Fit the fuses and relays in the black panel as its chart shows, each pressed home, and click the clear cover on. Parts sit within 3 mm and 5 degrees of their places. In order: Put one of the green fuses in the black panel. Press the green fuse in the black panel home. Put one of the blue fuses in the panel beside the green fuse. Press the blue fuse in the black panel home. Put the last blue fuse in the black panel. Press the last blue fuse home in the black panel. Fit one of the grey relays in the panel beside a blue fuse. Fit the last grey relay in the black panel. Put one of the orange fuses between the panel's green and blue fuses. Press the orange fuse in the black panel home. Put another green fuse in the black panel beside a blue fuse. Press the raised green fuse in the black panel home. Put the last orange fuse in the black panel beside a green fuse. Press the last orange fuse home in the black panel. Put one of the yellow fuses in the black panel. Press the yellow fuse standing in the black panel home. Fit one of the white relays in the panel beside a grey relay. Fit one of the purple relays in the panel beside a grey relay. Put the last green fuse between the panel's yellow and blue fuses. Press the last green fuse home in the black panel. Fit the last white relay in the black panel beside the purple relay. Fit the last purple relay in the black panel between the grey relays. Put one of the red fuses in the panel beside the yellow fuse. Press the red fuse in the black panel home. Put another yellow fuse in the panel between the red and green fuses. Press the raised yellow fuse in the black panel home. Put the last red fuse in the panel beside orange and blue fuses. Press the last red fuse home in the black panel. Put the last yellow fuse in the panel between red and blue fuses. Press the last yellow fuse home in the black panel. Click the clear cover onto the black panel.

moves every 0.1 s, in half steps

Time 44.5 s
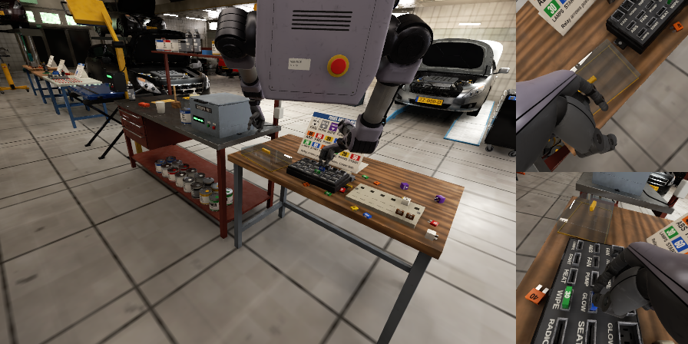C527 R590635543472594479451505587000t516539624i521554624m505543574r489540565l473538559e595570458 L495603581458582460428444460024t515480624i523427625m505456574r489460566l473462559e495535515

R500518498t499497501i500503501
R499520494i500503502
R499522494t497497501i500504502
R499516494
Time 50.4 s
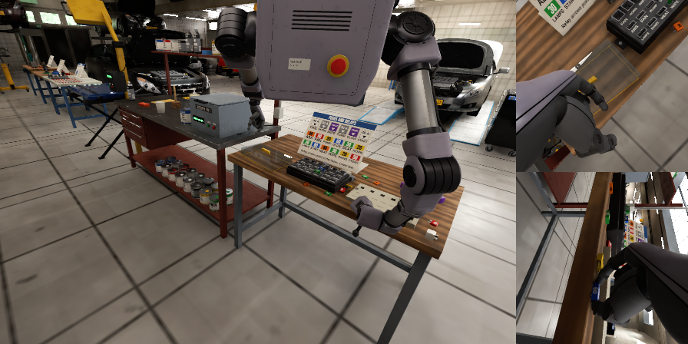C527 R620654460570559540461485591010t512530623i522566624m505544568r489540559l473538554e600561374 L495603581458582460428444460024t515480624i523427625m505456574r489460566l473462559e495535515

R502478498t505520493i498478492m500500497r500501497l500501498
R501468506502502500500t505513497i499487496m500500497l500501498
R508460543510518498500t505509498i499490498m500500497l500501498
R518456582516534499500t505512497i499487496m500501498r500501499
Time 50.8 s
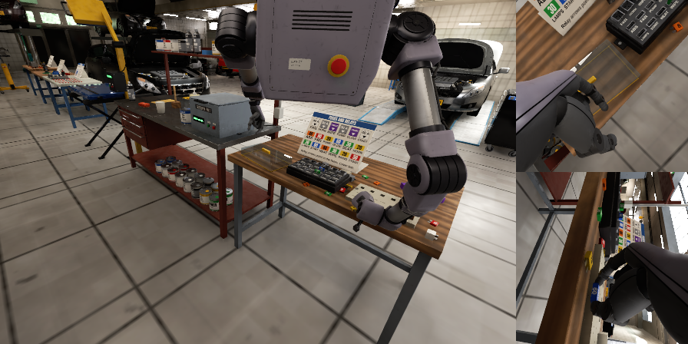C527 R621648463573558537466483593012t514528624i522566625m505544564r488541557l472539552e599560372 L495603581459582460428444460024t515480624i523427625m505456574r489460566l473462559e495535515

R524456614518548501500t504516495i499484495r500502499l500501499
R529460621517554503500t503519494i499481493
R530462627514560510500t503522493i498479492
R530462627509562515500t504524492i498477491
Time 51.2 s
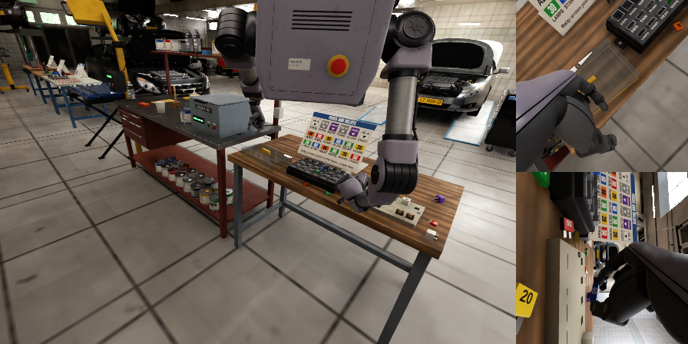C527 R628639487580558514505471595011t514528623i522566625m505545563r488543555l472540551e586571391 L495603581458582460428444460024t515480624i523427625m505456574r489460566l473462559e495535515

R529464619501560524500t505525491i498476490
R529464609494556534500
R525466589490546543500
R520470572489536549500
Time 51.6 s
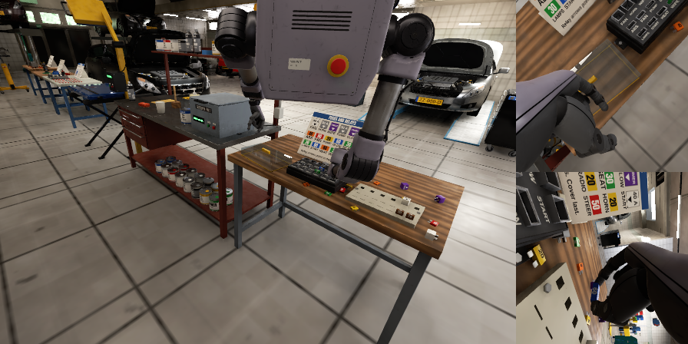C527 R634632509563575482548480585011t513529623i522566625m505545563r488543555l472540551e579577420 L495603581458582460428444460024t515480624i523427625m505456574r489460566l473462559e495535515

R516474554488526553500
R516476542489518557500
R513478526491508559500
R511480514493498558500
